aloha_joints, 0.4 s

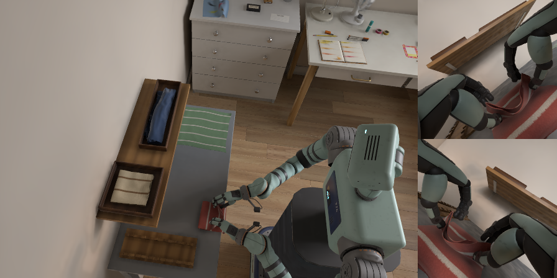R joints 12 20 -37 111 -20 -42 69, 484 -51 837, 59 30 -75, 76 12 64, 21, tips 13 22 105, 18 55 105, 3 55 105. L joints 15 20 -40 109 -20 -42 71, 486 27 837, 58 -32 -75, -75 15 -64, 24, tips 13 -20 104, 18 -57 105, 3 -56 105. Torso joints 246. Base. Camera 515 457 2111, 3 -55 -83, -99 -11 4
[0.268, 0.344, -0.705, 1.905, -0.343, -0.739, 1.245, 0.29, 0.013, -0.020, 0.104, 0.018, -0.057, 0.105, 0.003, -0.056, 0.105, 0.208, 0.343, -0.647, 1.938, -0.342, -0.726, 1.204, 0.26, 0.013, 0.022, 0.105, 0.018, 0.055, 0.105, 0.003, 0.055, 0.105, 0.246, 0.000, 0.000, 0.000]

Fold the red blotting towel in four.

[0.268, 0.344, -0.705, 1.905, -0.343, -0.739, 1.245, 0.15, 0.013, -0.026, 0.104, 0.018, -0.050, 0.105, 0.003, -0.048, 0.105, 0.208, 0.343, -0.647, 1.938, -0.342, -0.726, 1.204, 0.08, 0.013, 0.029, 0.105, 0.018, 0.047, 0.105, 0.003, 0.046, 0.105, 0.246, 0.000, 0.000, 0.000]
